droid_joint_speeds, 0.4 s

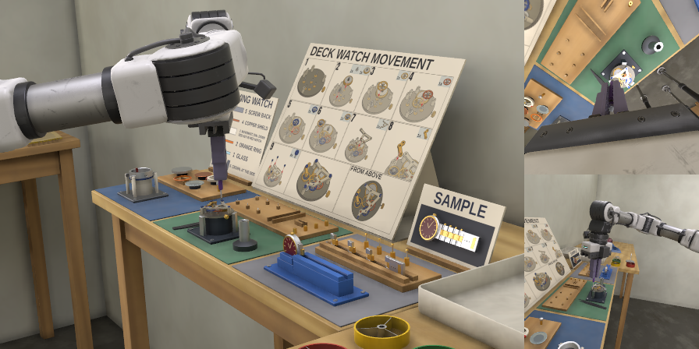R joints 29 97 -84 109 -82 92 97, 668 206 941, 1 1 -100, -30 -95 -1, 8. Torso joints 611. Base. Camera 369 -1132 1281, 26 93 -25, 96 -28 -5

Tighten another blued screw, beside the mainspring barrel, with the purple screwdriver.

[0.01, 0.11, -0.07, 0.00, 0.07, -0.11, 2.18, 1.00, -0.001, 0.000, 0.000, 0.000]
